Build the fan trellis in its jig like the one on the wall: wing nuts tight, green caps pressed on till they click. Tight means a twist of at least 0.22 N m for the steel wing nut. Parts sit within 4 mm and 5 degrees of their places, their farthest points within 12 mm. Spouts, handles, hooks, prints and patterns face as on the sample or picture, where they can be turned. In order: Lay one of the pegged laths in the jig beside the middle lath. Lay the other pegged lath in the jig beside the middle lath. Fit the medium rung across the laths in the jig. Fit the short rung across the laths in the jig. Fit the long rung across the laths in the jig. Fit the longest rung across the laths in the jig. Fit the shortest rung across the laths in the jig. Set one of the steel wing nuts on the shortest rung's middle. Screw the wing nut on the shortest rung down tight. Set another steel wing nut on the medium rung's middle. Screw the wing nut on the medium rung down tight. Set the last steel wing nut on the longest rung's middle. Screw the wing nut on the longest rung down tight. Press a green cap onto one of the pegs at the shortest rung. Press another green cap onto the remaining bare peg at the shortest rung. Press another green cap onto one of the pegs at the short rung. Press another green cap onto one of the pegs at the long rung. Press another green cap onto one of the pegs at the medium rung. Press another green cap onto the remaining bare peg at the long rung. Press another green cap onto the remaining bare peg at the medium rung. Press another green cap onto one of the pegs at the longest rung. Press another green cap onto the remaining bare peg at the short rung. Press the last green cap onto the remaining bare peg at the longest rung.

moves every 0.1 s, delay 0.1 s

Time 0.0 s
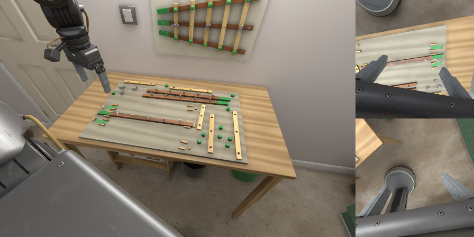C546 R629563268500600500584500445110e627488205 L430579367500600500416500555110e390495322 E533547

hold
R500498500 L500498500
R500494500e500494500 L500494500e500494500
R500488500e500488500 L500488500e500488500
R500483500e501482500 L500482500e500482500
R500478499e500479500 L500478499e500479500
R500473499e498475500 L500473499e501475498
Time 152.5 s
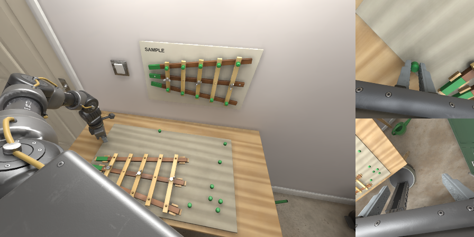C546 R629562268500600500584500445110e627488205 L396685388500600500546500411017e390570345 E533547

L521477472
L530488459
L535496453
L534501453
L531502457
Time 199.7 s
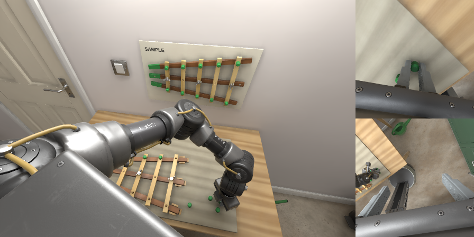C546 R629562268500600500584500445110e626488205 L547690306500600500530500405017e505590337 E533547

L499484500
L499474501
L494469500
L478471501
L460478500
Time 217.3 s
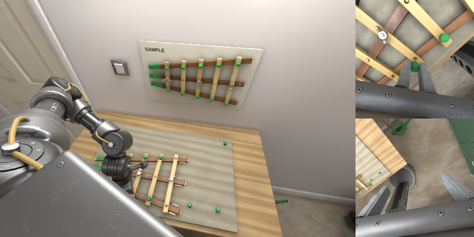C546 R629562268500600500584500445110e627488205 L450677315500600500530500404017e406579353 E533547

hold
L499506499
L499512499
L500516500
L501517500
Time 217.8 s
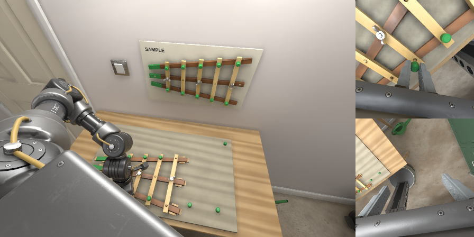C546 R629562268500600500584500445110e627488205 L449680315500600500530500404017e406580352 E533547

L501516500
L500514500
L500512499
L500512500
L500510500
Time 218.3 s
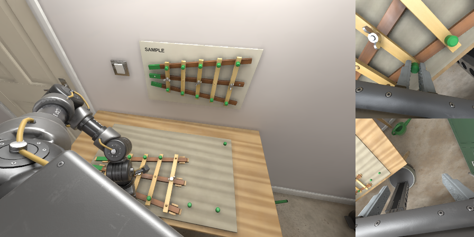C546 R629562268500600500584500445110e627488205 L450686315500600500529500404016e405584351 E533547

hold
hold
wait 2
L500506500
L500503500
L500499500
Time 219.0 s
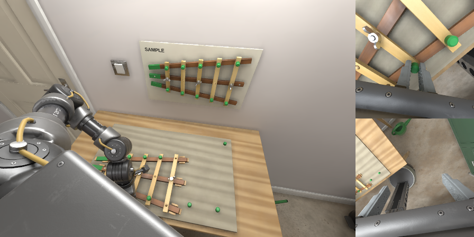C546 R629562268500600500584500445110e627488206 L449686315500600500529500404016e405584351 E533547

L500496500
L500495500
hold
hold
hold
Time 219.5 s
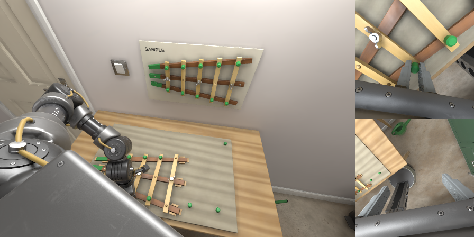C546 R629562268500600500584500445110e627488205 L450684315500600500530500404016e405584351 E533547

hold
L499497500
L500495500
L500498500
L500503499
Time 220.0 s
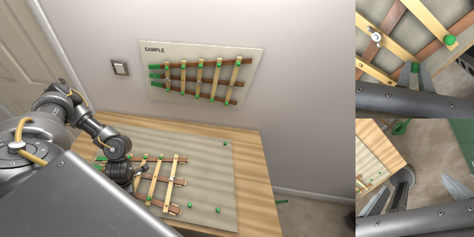C546 R629562268500600500584500445110e627488205 L450683315500600500530500404016e405583351 E533547

L500507499
L500507500500500500514
L500506500
hold
hold
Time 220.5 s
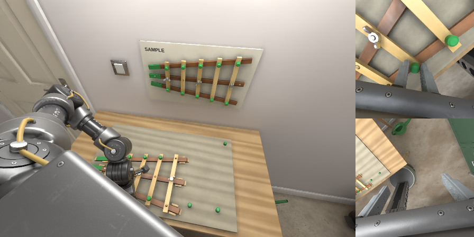C546 R629562268500600500584500445110e627488205 L450686315500600500529500404030e405584350 E533547

hold
L500495499e502496503
L500490500
L500486500
L500487500
L500492500
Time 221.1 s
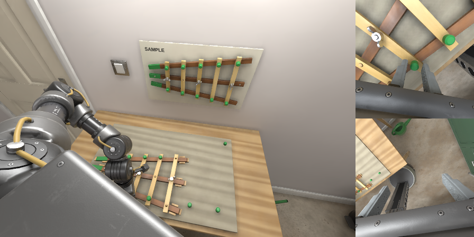C546 R629562268500600500584500445110e627488205 L450682315500600500529500404030e406582352 E533547

hold
hold
L500500500500500500470
hold
hold
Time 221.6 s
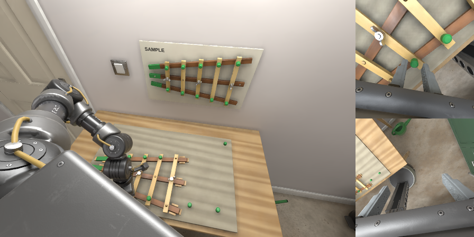C546 R629562268500600500584500445110e627488205 L450680315500600500529500404025e406581352 E533547

hold
hold
hold
L500501500
L500505500
L500509500
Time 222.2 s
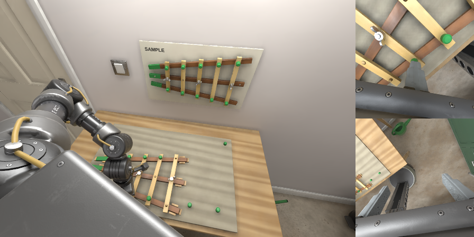C546 R629562268500600500584500445110e627488205 L450680315500600500529500404000e406581352 E533547

L500512500
L500515500
L499515500
hold
hold
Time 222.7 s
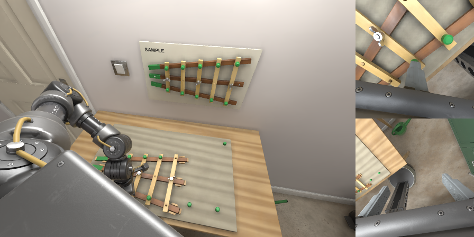C546 R629563268500600500584500445110e626488206 L449682316500600501529501404000e405582353 E533547

hold
hold
L499511500
L499506500
L499501500
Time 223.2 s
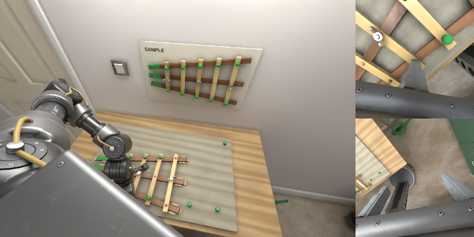C546 R629562268500600500584500445110e626488206 L449681316500600501529501404000e405582352 E533547

L499498500499500500530
L499497500
hold
hold
hold
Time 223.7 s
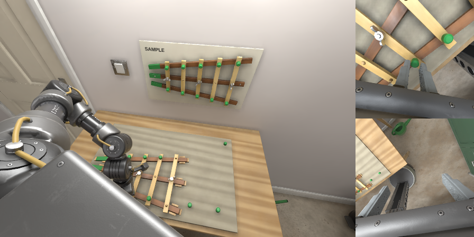C546 R629562268500600500584500445110e627488205 L449681315500600500529500404027e405581352 E533547

hold
hold
L500504500
L500508500
L501510500
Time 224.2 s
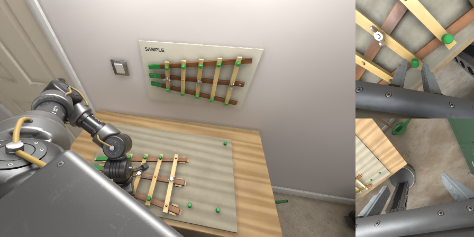C546 R629562268500600500584500445110e627488205 L449682315500600500529500404030e405582351 E533547

L500510500
L500507499
hold
hold
L500500500500500500470
hold
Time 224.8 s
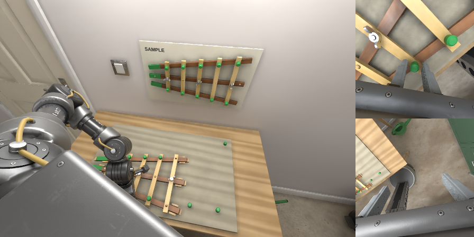C546 R629562268500600500584500445110e627488205 L450685315500600500529500404030e405584351 E533547

hold
hold
hold
hold
L500497500
L500496500
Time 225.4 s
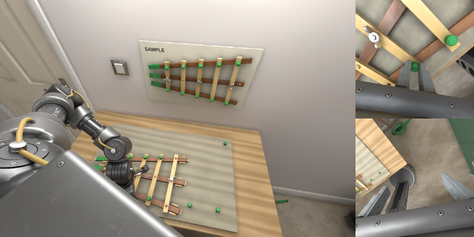C546 R629562268500600500584500445110e627488205 L450685315500600500529500404016e405584351 E533547

L500496500
hold
hold
L500499500501500500500
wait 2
L500501500
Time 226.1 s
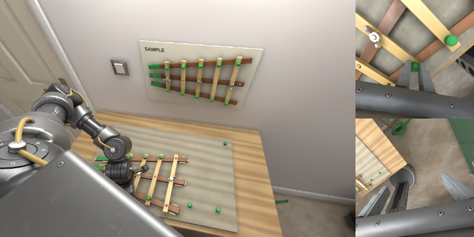C546 R629562268500600500584500445110e627488205 L450684315500600500529500404016e405583351 E533547

L500503500501500500515
L500503500
hold
hold
L500499500
L500494499
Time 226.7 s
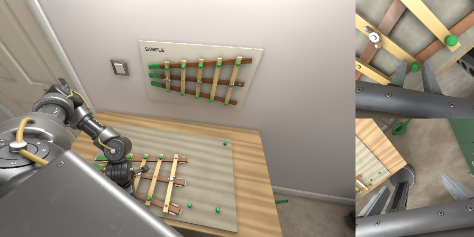C546 R629562268500600500584500445110e627488205 L450685315500600501529500404031e405584351 E533547

L501487499
L507478498e514490511
L517474497
L535481494
L550493491
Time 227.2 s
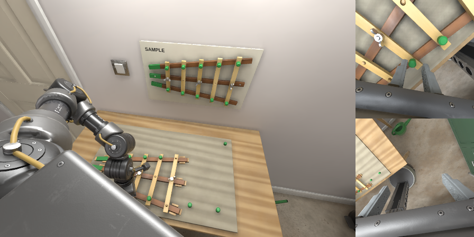C546 R629562268500600500584500445110e627488205 L453677314501600501530500404031e411581354 E533547

L560499490
L562500489
L561499489e588502501
L560500488e578499496
L560500488
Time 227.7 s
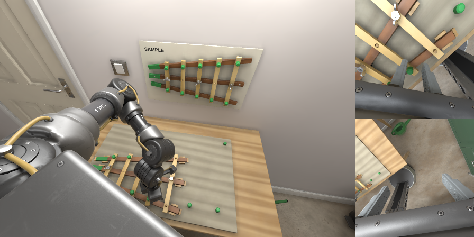C546 R629562268500600500584500445110e626488205 L480675309500600500529500404031e453586360 E533547

L559501489
L554504490
L547509491
L531512494
L517512497
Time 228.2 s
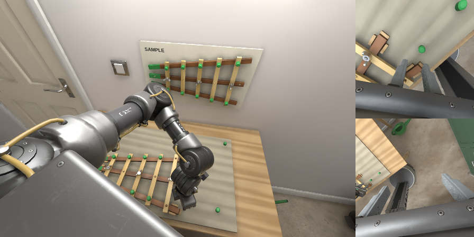C546 R629562268500600500584500445110e626488205 L508677304500600501529501404031e482586353 E533547

L506508499
hold
hold
hold
hold
